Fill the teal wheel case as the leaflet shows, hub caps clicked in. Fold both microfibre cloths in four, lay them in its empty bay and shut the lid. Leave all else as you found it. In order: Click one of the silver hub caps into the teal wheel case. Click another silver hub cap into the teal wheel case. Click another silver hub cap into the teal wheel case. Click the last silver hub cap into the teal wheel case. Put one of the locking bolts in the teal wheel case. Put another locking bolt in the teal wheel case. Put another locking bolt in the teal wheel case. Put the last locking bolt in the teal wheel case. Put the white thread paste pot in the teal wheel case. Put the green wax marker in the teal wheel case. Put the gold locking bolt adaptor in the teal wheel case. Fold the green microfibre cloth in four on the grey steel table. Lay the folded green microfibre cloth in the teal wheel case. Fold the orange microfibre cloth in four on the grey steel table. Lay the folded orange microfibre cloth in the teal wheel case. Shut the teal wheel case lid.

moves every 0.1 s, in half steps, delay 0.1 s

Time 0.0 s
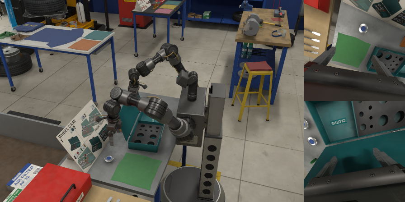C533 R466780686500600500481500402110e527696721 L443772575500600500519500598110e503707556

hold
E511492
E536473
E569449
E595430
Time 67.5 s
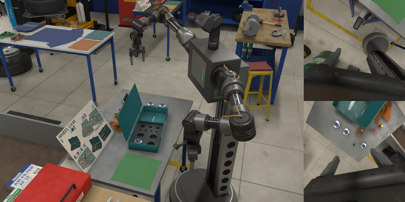C533 R469735750501600500418500443095e517652785 L548775524500600500502500600079e594686491

R443588533501526503500e465558496
R443592522499526502500e460568492
R444594518499526502500e456560482
R441594517501524503495e452558474
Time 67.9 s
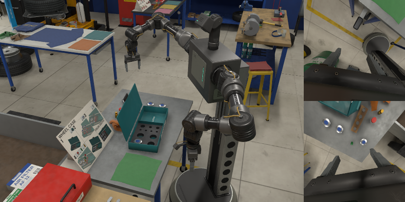C533 R458754757501600500408501460092e510663784 L548775524500600500502500600079e594686491

R441594515501524503500e455564473
R445596512499524502497e456566469
R448598509499524504500
R452600508499520504496
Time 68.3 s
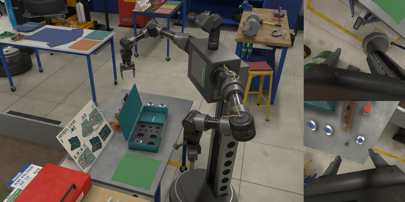C533 R448771760501600500403501475084e500675778 L548775524500600500502500600079e594686491

R462604505501512503500
R470604500499504502497
R478602496
R485592495
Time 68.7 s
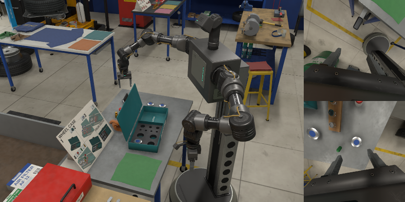C533 R441795762501600500401501485077e492689769 L548775524500600500502500600079e594686491

R489574494
R492552493
R496528494
hold
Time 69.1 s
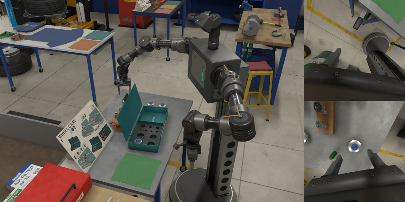C533 R439809762501600500401501484077e488700762 L548775524500600500502500600079e594686491

hold
hold
hold
R498512499502500501497
R498526499502500501494
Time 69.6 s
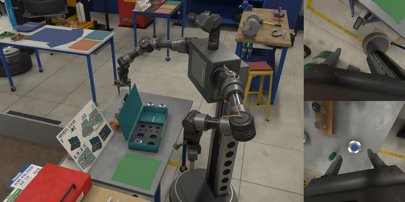C533 R439810761500600500401500484077e488701761 L548775524500600500502500600079e594686491

R498542499
R500550500500500500493
R500556500
R500554500499500502500
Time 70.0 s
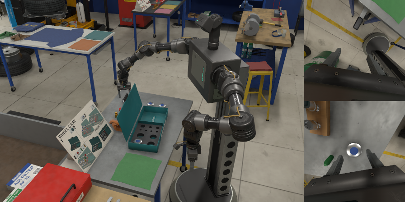C533 R438818761500600500401500484070e487707757 L548775524500600500502500600079e594686491

R500542500
R500526500
R500512500
hold
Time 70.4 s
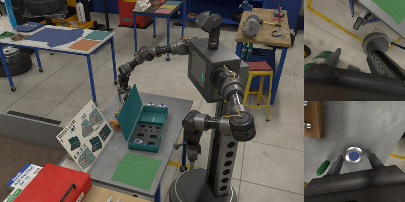C533 R438826761500600500401500484070e487715753 L548775524500600500502500600079e594686491

R500500500
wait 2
R500500500500500500460
R500500500500500500460
R500500500500500500460
